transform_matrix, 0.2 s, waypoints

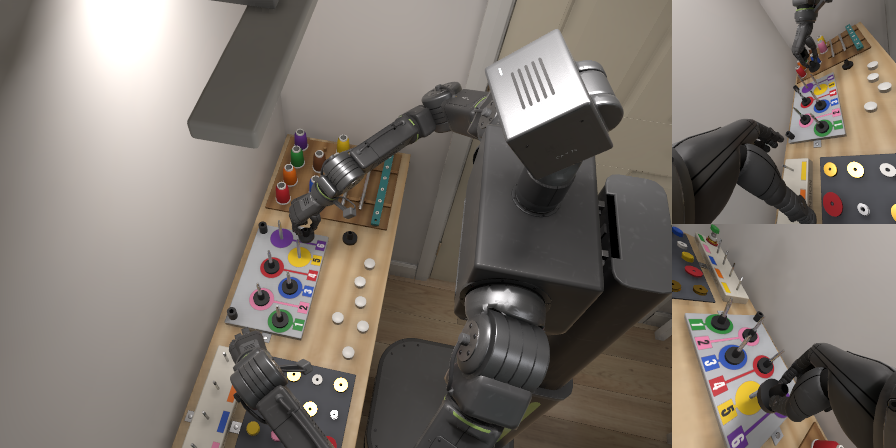R 453 -161 128, -1 0 -100, 89 46 -1, 4, tips 12 28 104, 13 51 105, 6 37 55, -8 33 49, -18 33 44. L 452 188 196, 0 0 -100, -57 82 0, 81, tips 13 10 103, 18 -89 104, 3 -89 105, -11 -90 102, -24 -88 86. Base. Camera 236 504 1201, 12 -54 -83, -98 -21 0
right matrix: -0.459 0.888 -0.007 0.453 0.889 0.459 -0.003 -0.161 0.001 -0.007 -1.000 0.128; gripper: 0.004; thumb: 0.012 0.028 0.104; index: 0.013 0.051 0.105; middle: 0.006 0.037 0.055; ring: -0.008 0.033 0.049; little: -0.018 0.033 0.044
left matrix: -0.819 -0.574 -0.003 0.452 -0.574 0.819 0.003 0.188 0.001 0.004 -1.000 0.196; gripper: 0.081; thumb: 0.013 0.010 0.103; index: 0.018 -0.089 0.104; middle: 0.003 -0.089 0.105; ring: -0.011 -0.090 0.102; little: -0.024 -0.088 0.086
base: 0.000 0.000 0.000

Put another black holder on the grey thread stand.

right matrix: -0.477 0.879 0.000 0.474 0.879 0.477 -0.002 -0.150 -0.002 -0.001 -1.000 0.134; gripper: 0.000; thumb: 0.014 0.039 0.100; index: 0.015 0.039 0.101; middle: 0.005 0.037 0.054; ring: -0.008 0.034 0.048; little: -0.018 0.034 0.044
left matrix: -0.819 -0.574 -0.003 0.452 -0.574 0.819 0.002 0.188 0.002 0.003 -1.000 0.196
